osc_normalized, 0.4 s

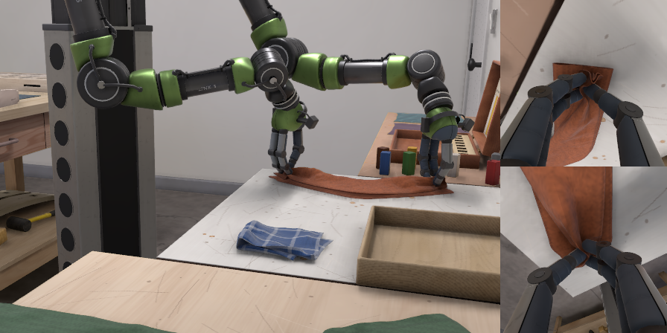R 366 159 849, 0 -1 -100, -7 -100 1, 0, tips 0 -5 147, 12 7 147, -12 8 148. L 657 306 848, 0 0 -100, 83 -56 1, 0, tips 0 8 146, 12 -5 148, -12 -7 147. Base. Camera 1165 -890 1160, -64 73 -23, 75 66 1

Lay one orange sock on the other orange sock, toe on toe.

[0.000, -0.006, -0.002, 0.000, 0.000, 0.000, 1.00, 0.000, 0.000, 0.000, 0.000, 0.000, 0.000, 0.000, 0.000, 0.000, 0.002, 0.000, -0.006, 0.000, 0.000, 0.000, 1.00, 0.000, 0.000, 0.000, 0.000, 0.000, 0.000, 0.000, 0.000, 0.000, 0.000, 0.000, 0.000]
